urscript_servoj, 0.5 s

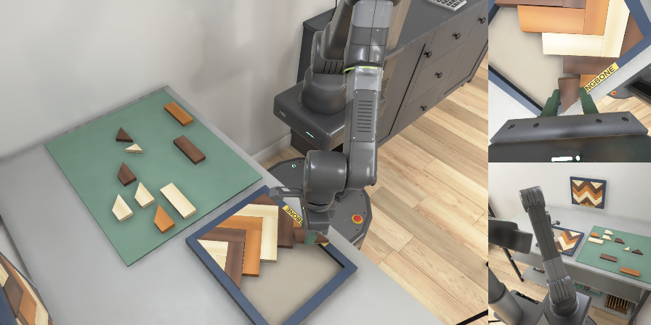R joints -46 47 85 0 49 83, 466 328 72, 0 -1 -100, -59 -80 0, 38. Torso joints 460. Base. Camera 889 605 855, -42 -52 -74, -78 63 0
servoj([-0.8057, 0.8148, 1.4761, -0.0065, 0.8513, 1.4469])
rq_move(166)
set_torso([0.460])
set_base([0.000, 0.000, 0.0000])

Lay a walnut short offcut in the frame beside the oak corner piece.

servoj([-0.8109, 0.8513, 1.4709, -0.0064, 0.8215, 1.5860])
rq_move(185)
